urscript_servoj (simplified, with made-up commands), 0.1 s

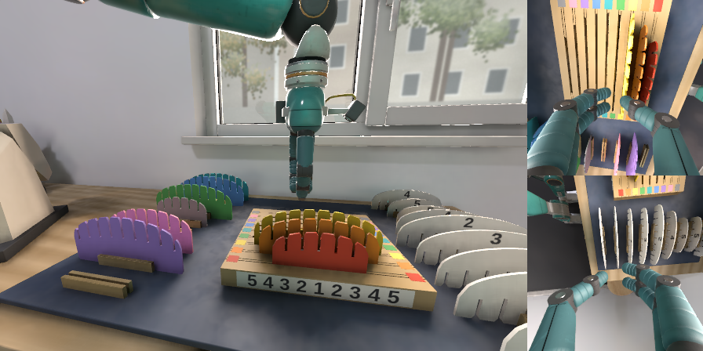R joints 123 100 -75 124 112 -95 52, 398 -304 264, 7 1 -100, 100 1 7, 19, tips 0 -19 145, 12 18 147, -12 18 147. L joints 125 45 -90 99 -81 77 -97, 492 19 139, 7 0 -100, -99 -7 -7, 12, tips 0 15 145, 12 -14 147, -12 -14 146. Torso joints 399. Base. Head 12 12. Camera 189 19 220, 96 20 -21, 21 -98 0
right: servoj([2.1482, 1.7529, -1.3043, 2.1635, 1.9631, -1.6501, 0.9119])
right: rq_move(216)
right: set_thumb([0.000, -0.019, 0.145])
right: set_index([0.012, 0.018, 0.147])
right: set_middle([-0.012, 0.018, 0.147])
left: servoj([2.1765, 0.7827, -1.5695, 1.7267, -1.4051, 1.3470, -1.6879])
left: rq_move(230)
left: set_thumb([0.000, 0.015, 0.145])
left: set_index([0.012, -0.014, 0.147])
left: set_middle([-0.012, -0.014, 0.146])
set_torso([0.399])
set_base([0.000, 0.000, 0.0000])
set_head([0.2065, 0.2075])

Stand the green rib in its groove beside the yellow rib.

right: servoj([2.1513, 1.7545, -1.3016, 2.1633, 1.9652, -1.6535, 0.9118])
right: rq_move(215)
right: set_thumb([0.000, -0.019, 0.146])
left: servoj([2.1567, 0.8986, -1.5791, 1.7326, -1.3966, 1.3487, -1.8122])
left: rq_move(216)
left: set_thumb([0.000, 0.019, 0.145])
left: set_index([0.012, -0.018, 0.147])
left: set_middle([-0.012, -0.018, 0.146])
set_base([0.000, 0.000, 0.0001])
